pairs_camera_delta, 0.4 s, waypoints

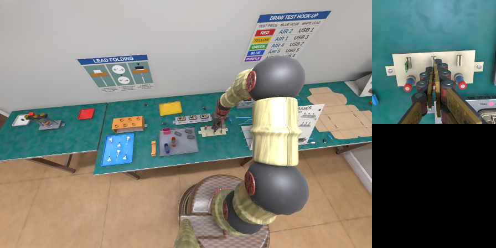R 207 30 970, 0 51 86, -99 10 -6, 0. Base. Camera 930, 0 -51 -86

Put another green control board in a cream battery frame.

position x=-45 y=-61 z=-26 rotation rx=-0.2 ry=+0.0 rz=+0.0 grip=-1 | base forward=+0 left=+0 turn_left=+0.0
